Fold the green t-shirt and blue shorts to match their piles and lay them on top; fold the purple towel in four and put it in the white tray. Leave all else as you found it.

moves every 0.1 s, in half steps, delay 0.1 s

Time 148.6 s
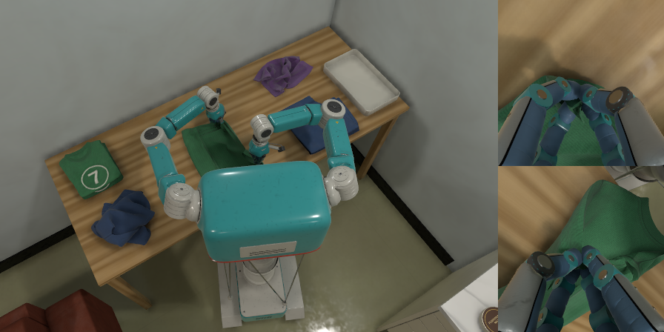C562 R508857442494599489414489449000t500493624i507500628m500507628r492500626e578818470 L467881509518597516584477549001t500505623i509500623m500490621r491500623e410828447

R472490483 L487498493507500489500
R472494483496500504500 L485498492507500489500
R472498483 L485500490507500487500
R474498483496500502500 L487500491510500485500
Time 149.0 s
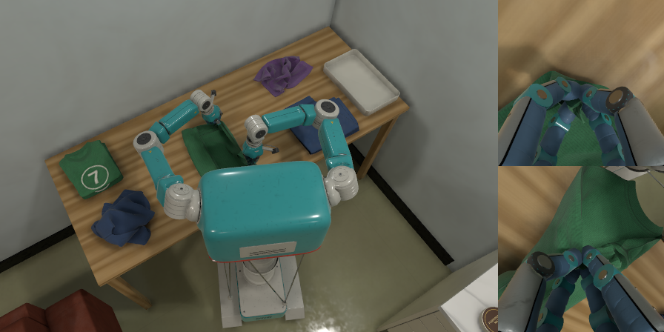C562 R501856439491599486415486450000t500493624i507500628m500507628r492500626e572818470 L464881508526595520582468548001t500505623i509500623m500490621r492500623e403830443

R472500483496500502500 L487504491510500485500
R472500483498500504500 L485506492510500485500
R475502485498500504500 L487506493509500487500
R475502485 L489506491507500487500
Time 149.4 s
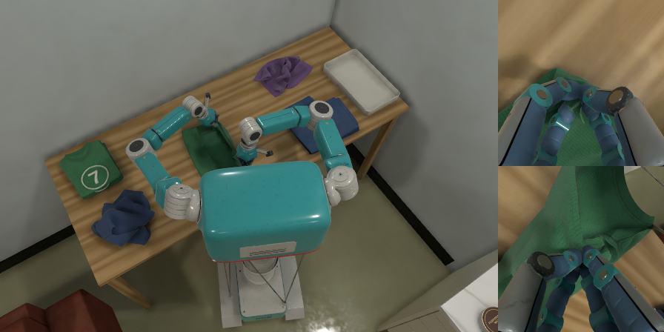C562 R495856436490598484415483450000t500493624i507500628m500507628r492500626e567819469 L462883506536589526577455545001t500505623i509500623m500490621r492500623e396833437

R477502487498500502500 L489506493507500489500
R479502488498500502500 L489506493507502491500
R485504490498500502500 L490504495507500493500
R487504491498500502500 L494502495505500494500
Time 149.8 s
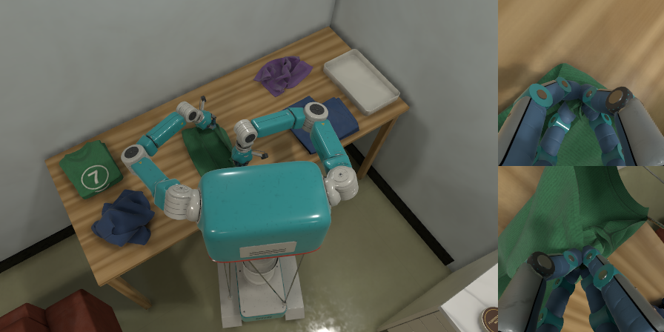C562 R490857433489598482415481450000t500493624i507500628m500507628r492500626e562820468 L459884505544585531573447542001t500505623i509500623m500490621r492500623e392836432

R491502493 L496502496503500494500
R494500495 L496500498
R496500496 L498500498
hold
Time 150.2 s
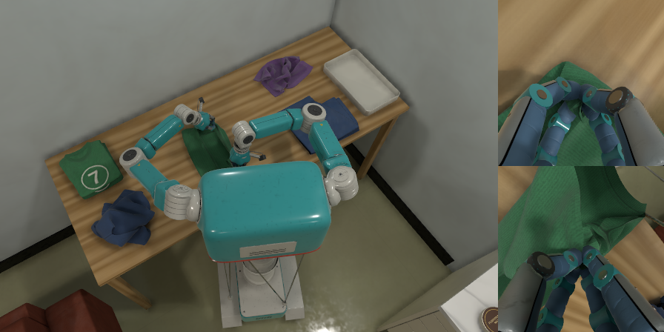C562 R489858432488598482415480451000t500493624i507500628m500507628r492500626e560821467 L458885505546583532572444541001t500505623i509500623m500490621r492500623e390838429

hold
hold
hold
R496500496 L498498498504500500500
